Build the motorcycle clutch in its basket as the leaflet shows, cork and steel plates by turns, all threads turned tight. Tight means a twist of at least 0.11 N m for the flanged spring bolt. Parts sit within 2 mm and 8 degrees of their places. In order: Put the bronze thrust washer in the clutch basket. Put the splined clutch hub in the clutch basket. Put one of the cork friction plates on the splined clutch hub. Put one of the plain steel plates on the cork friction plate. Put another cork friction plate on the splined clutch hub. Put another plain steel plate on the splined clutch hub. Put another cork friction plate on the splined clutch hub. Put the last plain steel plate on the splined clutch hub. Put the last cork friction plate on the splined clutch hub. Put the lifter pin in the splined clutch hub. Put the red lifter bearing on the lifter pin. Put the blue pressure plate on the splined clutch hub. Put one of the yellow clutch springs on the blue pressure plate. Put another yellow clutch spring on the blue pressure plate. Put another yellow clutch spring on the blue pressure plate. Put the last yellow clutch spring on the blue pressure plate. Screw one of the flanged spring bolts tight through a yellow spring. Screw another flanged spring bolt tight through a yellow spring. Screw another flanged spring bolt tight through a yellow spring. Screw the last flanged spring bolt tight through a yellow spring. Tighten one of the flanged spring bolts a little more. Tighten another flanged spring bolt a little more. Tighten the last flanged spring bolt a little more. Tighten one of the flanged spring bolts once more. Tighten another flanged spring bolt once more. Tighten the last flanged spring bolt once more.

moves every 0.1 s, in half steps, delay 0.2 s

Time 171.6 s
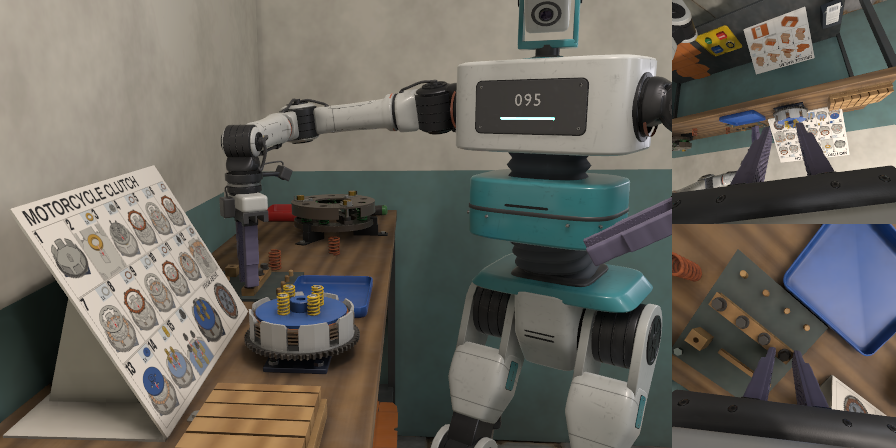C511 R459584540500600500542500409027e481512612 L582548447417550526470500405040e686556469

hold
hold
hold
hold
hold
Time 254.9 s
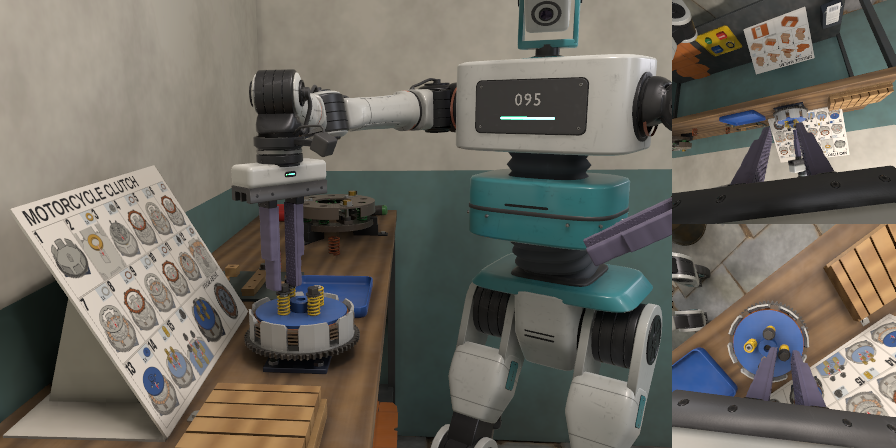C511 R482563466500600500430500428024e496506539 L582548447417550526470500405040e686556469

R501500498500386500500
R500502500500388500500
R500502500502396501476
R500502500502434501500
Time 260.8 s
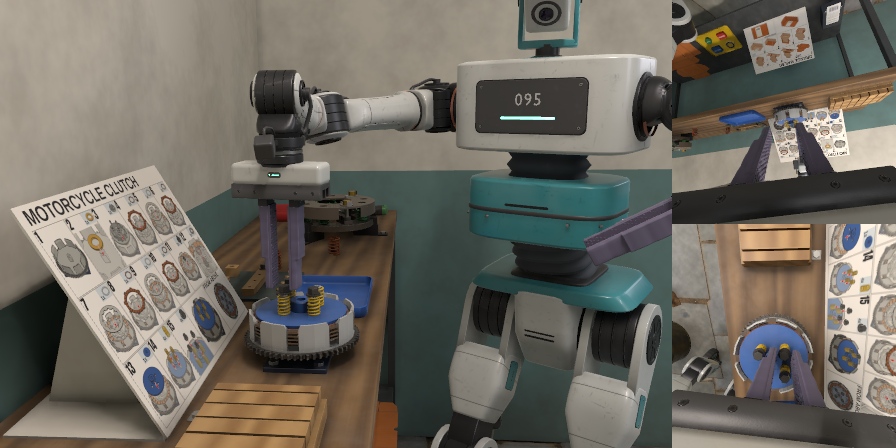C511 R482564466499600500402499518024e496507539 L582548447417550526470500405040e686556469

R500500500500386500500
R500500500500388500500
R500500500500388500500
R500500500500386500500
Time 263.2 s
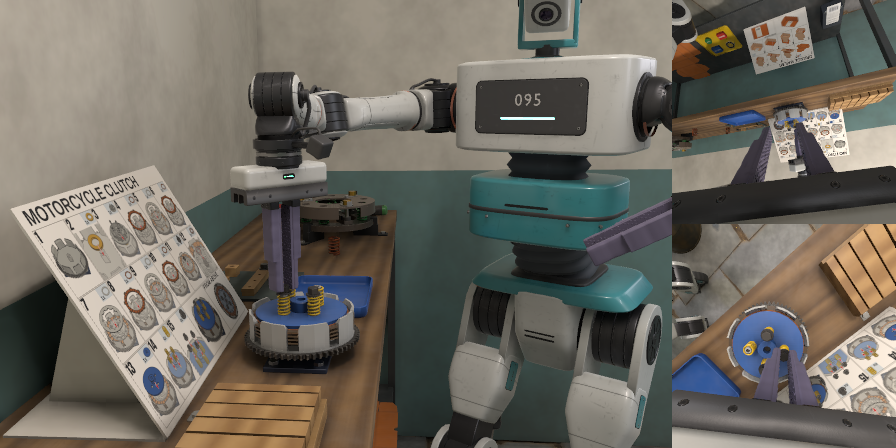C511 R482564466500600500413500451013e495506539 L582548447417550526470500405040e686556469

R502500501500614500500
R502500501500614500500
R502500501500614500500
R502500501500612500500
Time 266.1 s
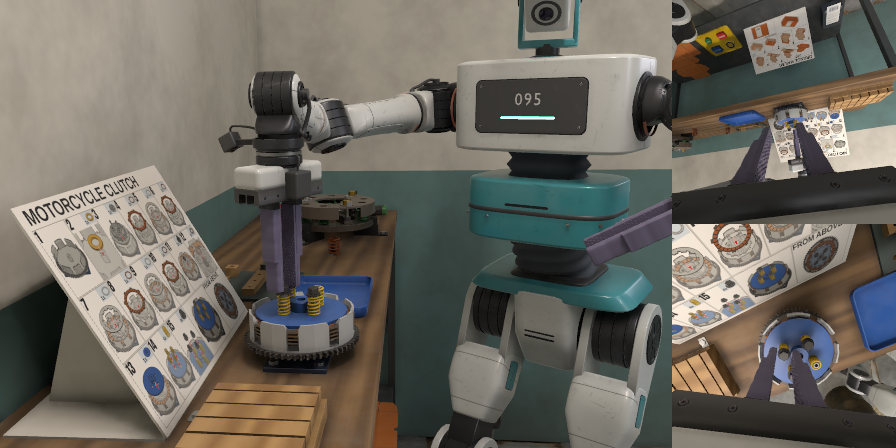C511 R482564466500600500553500585024e497510538 L582548447417550526470500405040e686556469

R501500498500388500500
R500500500500386500500
R500500500500386500500
R500500500500386500500
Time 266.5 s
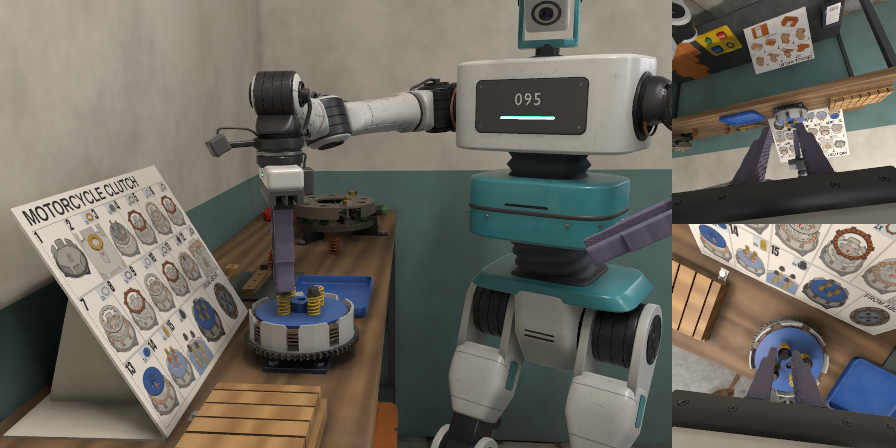C511 R482564466500600500470500595024e496509539 L582548447417550526470500405040e686556469

R500498500501388498500
R500500500501388498500
R500500500498386499500
R500500500498386499500
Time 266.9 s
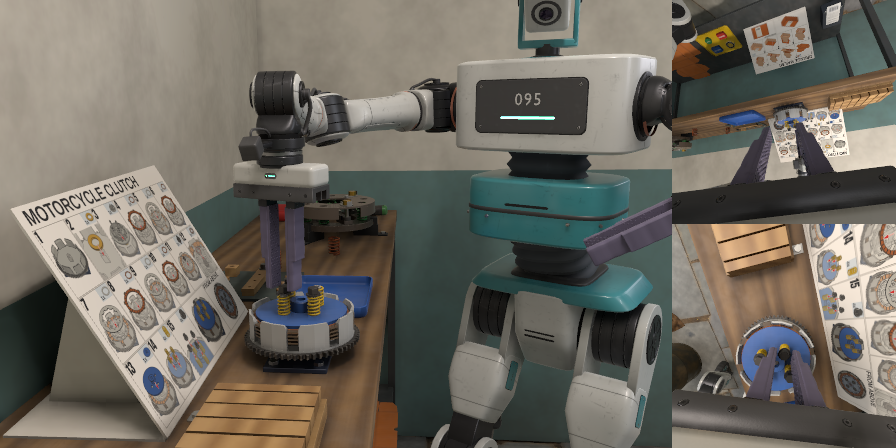C511 R482564466500600500407500538024e496507539 L582548447417550526470500405040e686556469

R500500500500386500500
R500500500500386500500
R500500500500388500500
R500500500500388500500
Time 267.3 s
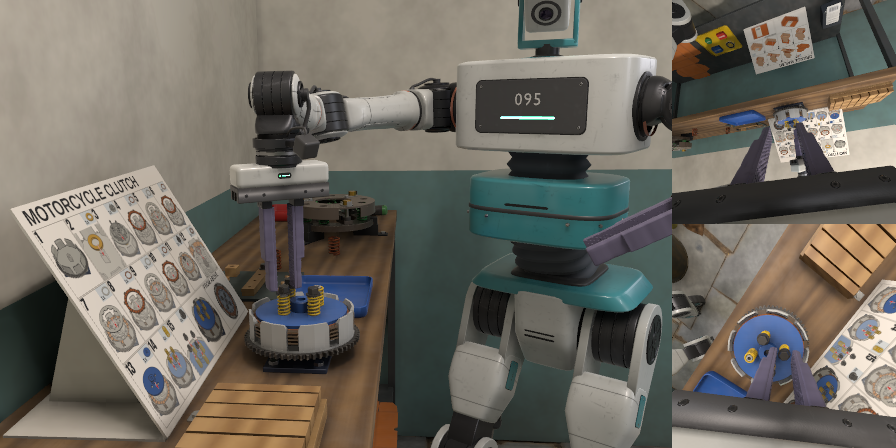C511 R482564466500600500412500453024e495506539 L582548447417550526470500405040e686556469

R500500500500386500500
R500502500500386500500
R500504500500388500500
R500502500500396500476
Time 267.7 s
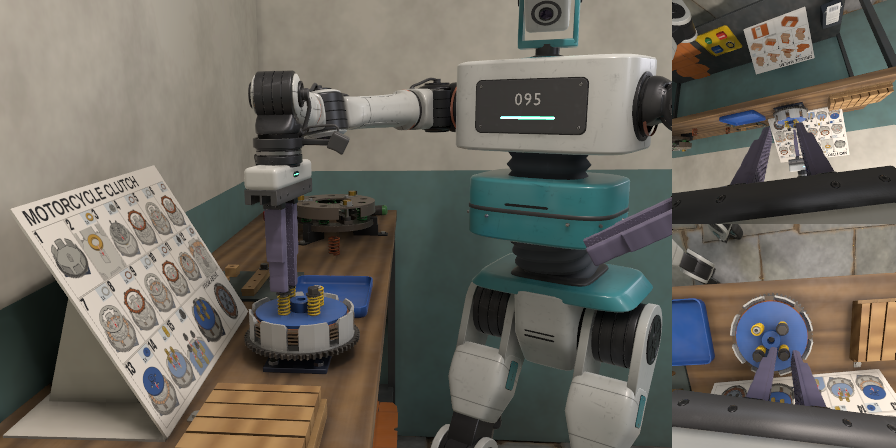C511 R482564466500600500479500402024e495506540 L582548447417550526470500405040e686556469

R500500500500434500500
hold
hold
R500500500500500500500
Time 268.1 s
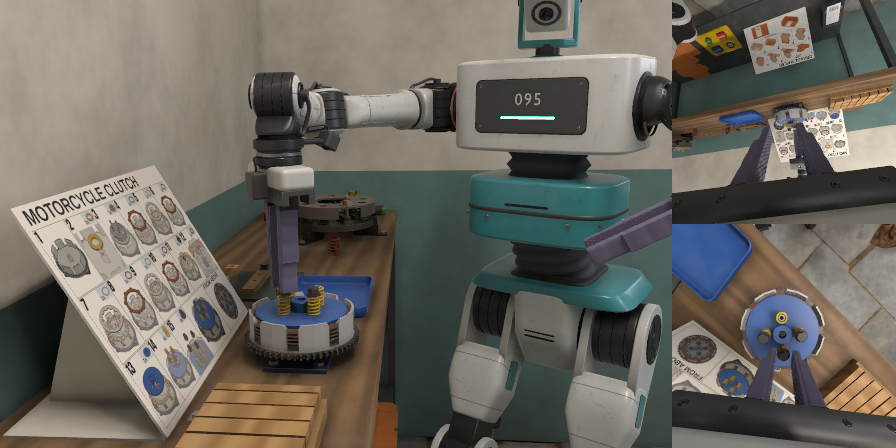C511 R482564466500600500548500412024e495505540 L582548447417550526470500405040e686556469

hold
hold
hold
R500500500500548500500e501510498 Le500502500
R500500500500598500500
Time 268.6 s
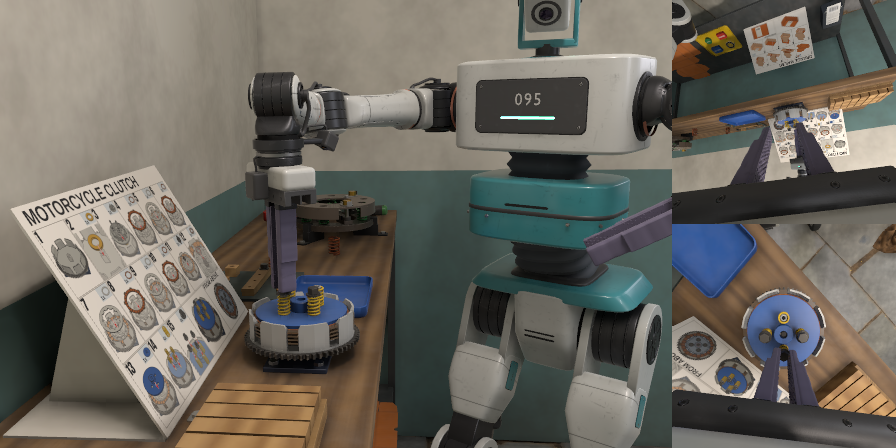C511 R482564466500600500549500413013e495505540 L582548447417550526470500405040e686556469

R500502500500612500500
R500502500500612500500
R500502500500614500500
R500502500500614500500
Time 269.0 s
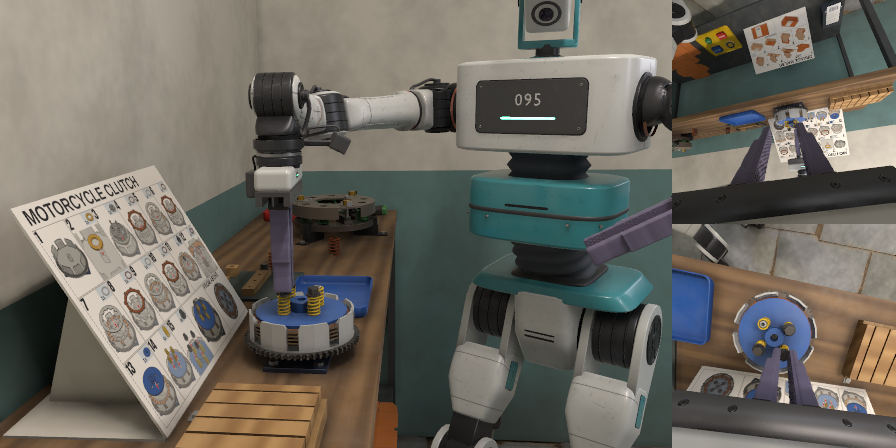C511 R482564466500600500483500402013e495507539 L582548447417550526470500405040e686556469

R500502500500614500500
R500502500500614500500
R500502500500614500500
R502502501500614500500
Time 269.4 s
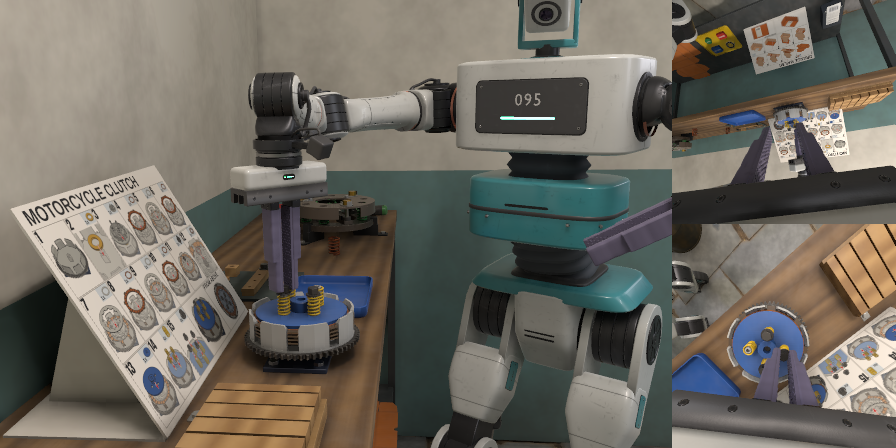C511 R482564466500600500413500450013e496507539 L582548447417550526470500405040e686556469

R502502501500614500500
R502502501500614500500
R502502501500612500500
R502502501500612500500
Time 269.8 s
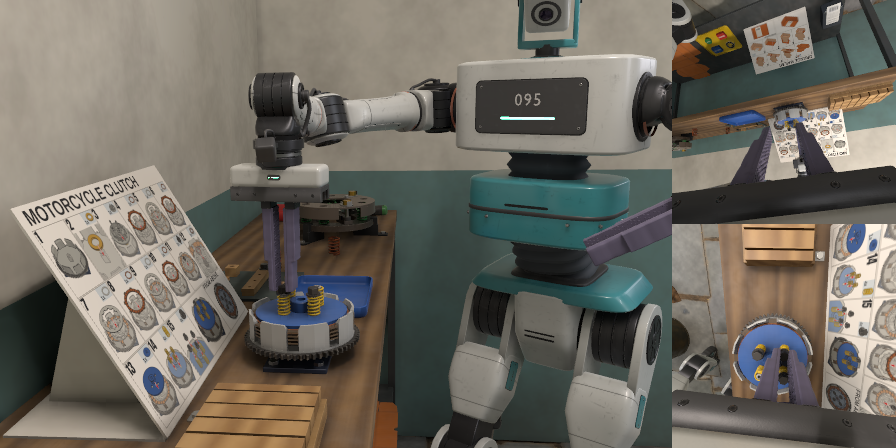C511 R482564466500600500406500535013e496508539 L582548447417550526470500405040e686556469

R502502501500614500500
R502502501501614498500e505514498
R502502501501614498500
R502502501500614500500
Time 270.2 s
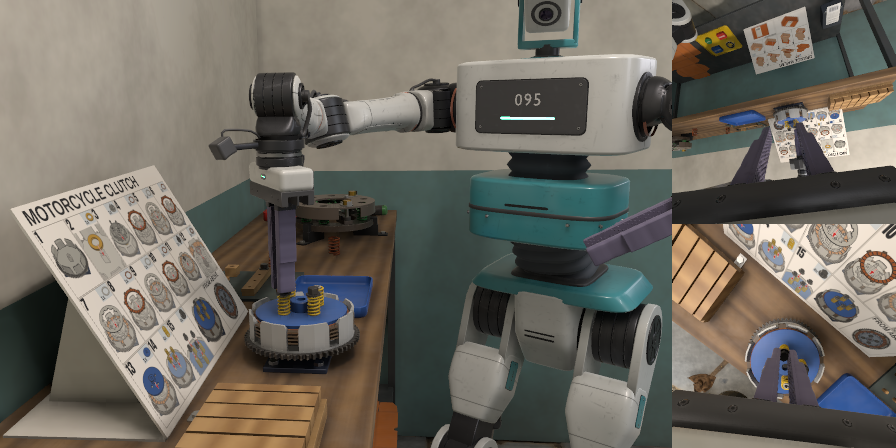C511 R482564466499600500467500594013e496509539 L582548447417550526470500405040e686556469

R502502501500614500500
R502502501500612500500
R502502501500612500500
R503502499500614500500
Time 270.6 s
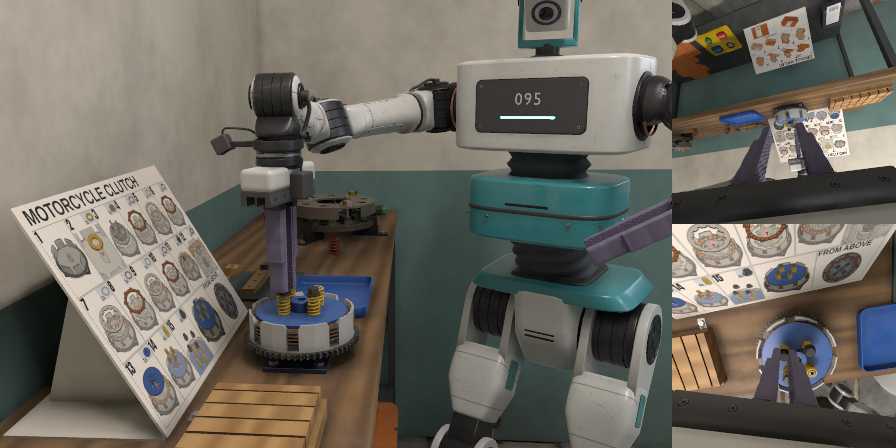C511 R482565466500600500551500586013e497511539 L582548447417550526470500405040e686556469

R503502499500614500500
R503502499500606500511
R500502500500564500500
R500502500498522499500
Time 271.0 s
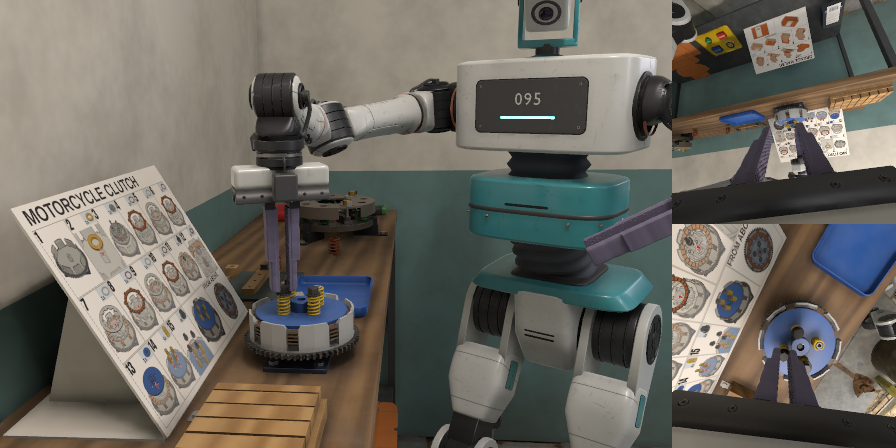C511 R482565466500600500596500527013e497512538 L582548447417550526470500405040e686556469

hold
hold
R501498498
hold
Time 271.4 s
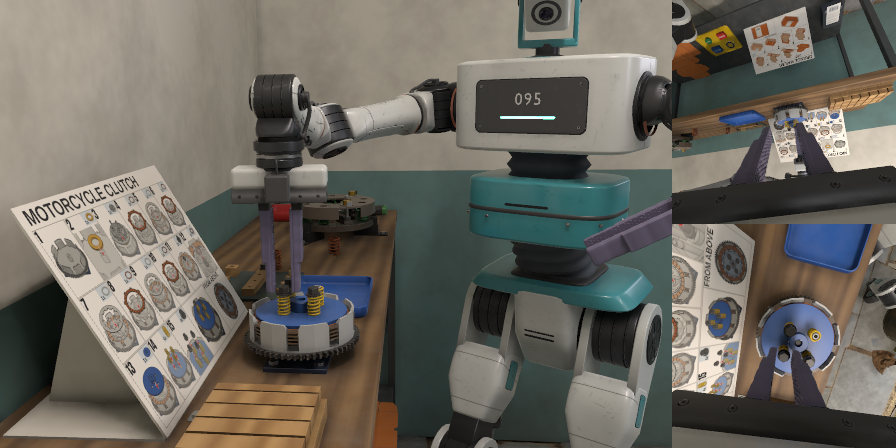C511 R482565466500600500600500498024e497513539 L582548447417550526470500405040e686556469

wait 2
R500498500500452500500
R500496500500402500500
R500496500502388501500
R500498500502388501500
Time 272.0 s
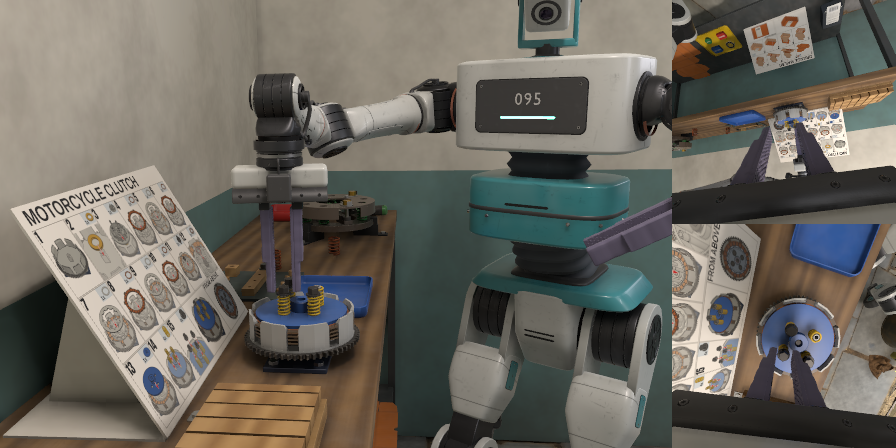C511 R482565466500600500599500513024e497512538 L582548447417550526470500405040e686556469

R500500500500386500500
R499500502500386500500
R500500500500386500500
R501500498500386500500
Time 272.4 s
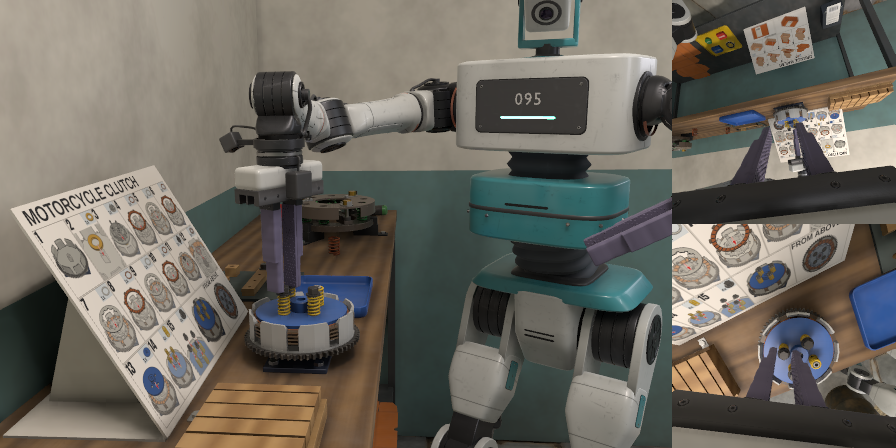C511 R482564466500600500563500578024e497510538 L582548447417550526470500405040e686556469

R500500500500388500500
R499500502500388500500
R498500499500386500500e501502498
R498498499500386500500
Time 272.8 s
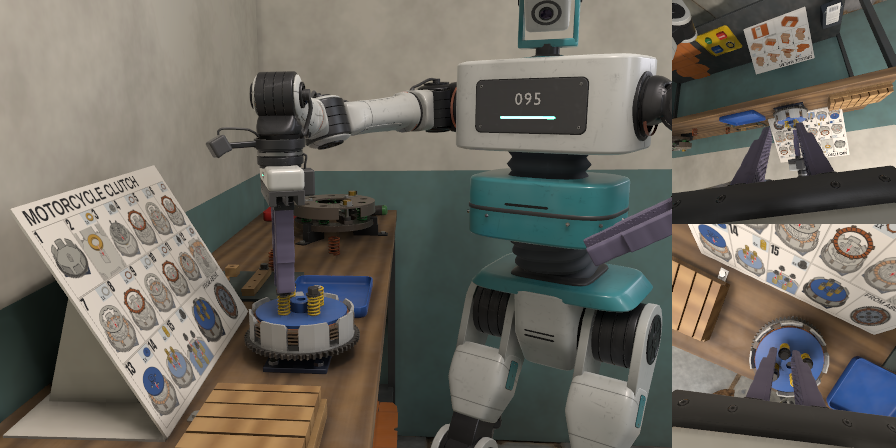C511 R482564466500600500481500598024e496509539 L582548447417550526470500405040e686556469

R500500500501388498500
R500500500500388500500
R500500500500386500500
R500500500500386500500
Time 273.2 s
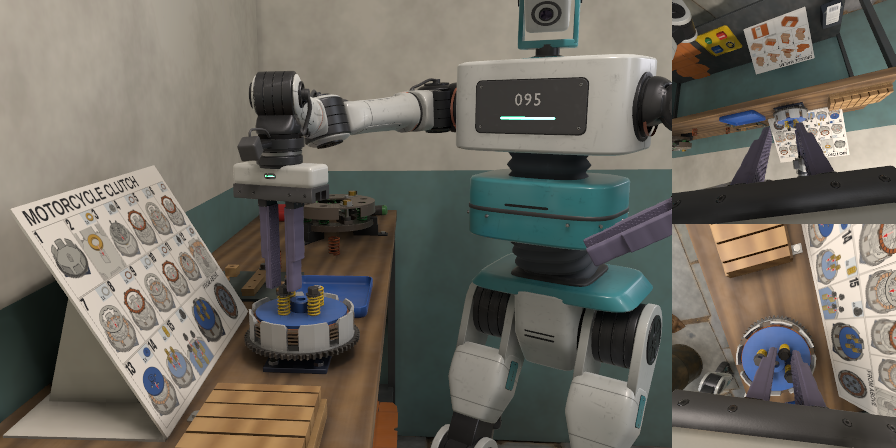C511 R482564466500600500408500539024e496508539 L582548447417550526470500405040e686556469

R500500500500386500500
R500500500500386500500
R500500500501388498500
R500500500501388498500
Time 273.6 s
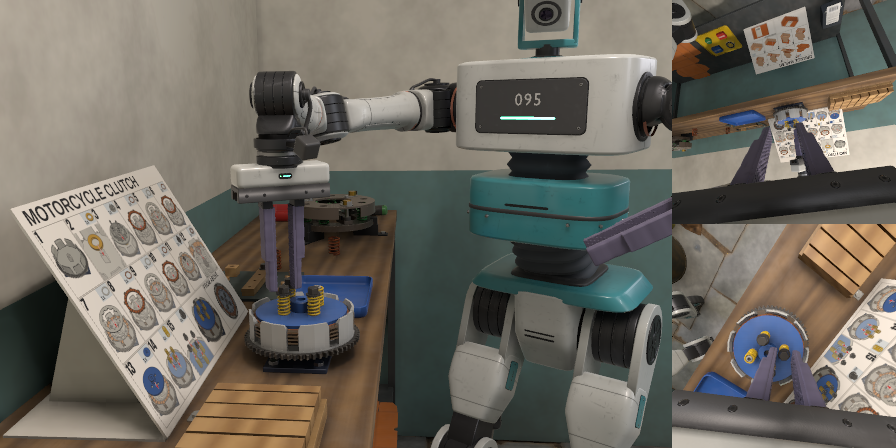C511 R482564466499600500411499454024e496507539 L582548447417550526470500405040e686556469

R500500500500386500500
R500500500500386500500
R500502500500388500500
R500504500500396500476
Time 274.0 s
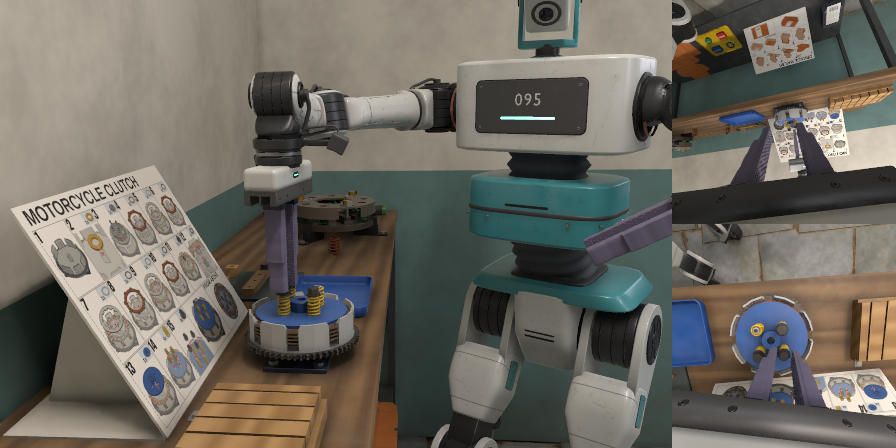C511 R482564466500600500478500402024e495506539 L582548447417550526470500405040e686556469

R500502500500434500500
hold
hold
R500500500500500500500
